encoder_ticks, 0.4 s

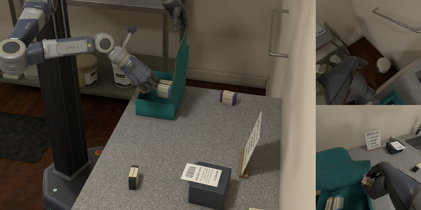R joints 61 74 -98 110 53 -47 89, 507 -113 187, 5 64 -76, 96 -25 -15, 20, tips 15 29 123, 20 65 125, 4 65 124, -13 63 121, -27 63 109. L joints 49 87 -83 117 70 -115 168, 420 234 240, 31 -21 -93, 13 -95 27, 96, tips 15 12 123, 21 -106 124, 4 -106 125, -13 -107 122, -28 -104 102. Torso joints 727. Base. Camera 1289 -1260 1031, -45 69 -57, 84 55 0
2737,2885,938,3294,2647,1518,3064,20,15,29,123,20,65,125,4,65,124,-13,63,121,-27,63,109,2608,3037,1102,3384,2849,738,3955,96,15,12,123,21,-106,124,4,-106,125,-13,-107,122,-28,-104,102,727,0,0,2048

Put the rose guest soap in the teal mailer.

2671,2893,888,3259,2778,1611,2872,6,14,40,121,20,57,123,4,63,124,-13,60,121,-27,63,109,2608,3038,1104,3384,2850,737,3955,96,15,12,123,21,-106,124,4,-106,125,-13,-107,122,-28,-104,102,727,0,0,2048
